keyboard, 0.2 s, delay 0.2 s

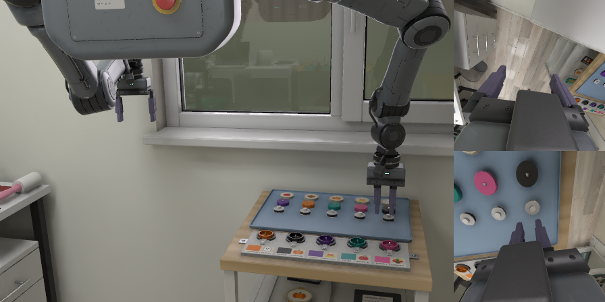R 401 537 1304, 0 100 0, 96 0 -29, 26. L -292 322 1592, 0 100 0, 99 0 -13, 94. Base. Camera 586, -1 27 96, 100 4 0

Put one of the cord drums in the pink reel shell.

R> d4 f5 w5
